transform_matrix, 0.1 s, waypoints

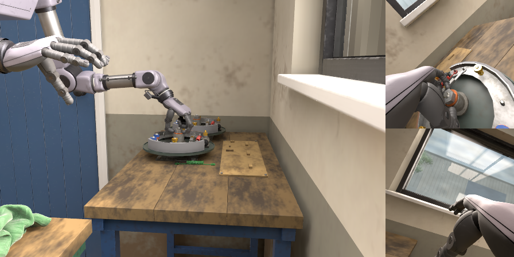R 381 -255 310, 70 26 -67, 71 -17 68, 96, tips 15 -12 123, 26 105 124, 5 106 125, -16 106 122, -40 102 103. L 477 354 78, 0 0 -100, -97 25 0, 22, tips 15 -19 109, 23 -70 108, 5 -44 74, -11 -40 66, -27 -37 59. Base. Camera 670 -926 346, -11 98 -19, 99 11 0
right matrix: -0.065 0.712 0.699 0.381 0.950 -0.170 0.262 -0.255 0.305 0.681 -0.666 0.310; gripper: 0.096; thumb: 0.015 -0.012 0.123; index: 0.026 0.105 0.124; middle: 0.005 0.106 0.125; ring: -0.016 0.106 0.122; little: -0.040 0.102 0.103
left matrix: -0.249 -0.968 0.000 0.477 -0.968 0.249 0.003 0.354 -0.003 0.001 -1.000 0.078; gripper: 0.022; thumb: 0.015 -0.019 0.109; index: 0.023 -0.070 0.108; middle: 0.005 -0.044 0.074; ring: -0.011 -0.040 0.066; little: -0.027 -0.037 0.059
base: 0.000 0.000 0.000

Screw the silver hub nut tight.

right matrix: -0.066 0.718 0.693 0.381 0.950 -0.167 0.264 -0.256 0.305 0.676 -0.671 0.310
left matrix: -0.250 -0.968 -0.023 0.473 -0.968 0.250 -0.002 0.353 0.007 0.022 -1.000 0.074; thumb: 0.016 -0.022 0.108; index: 0.023 -0.071 0.110; middle: 0.005 -0.044 0.075; little: -0.027 -0.037 0.060
base: 0.001 0.000 0.000
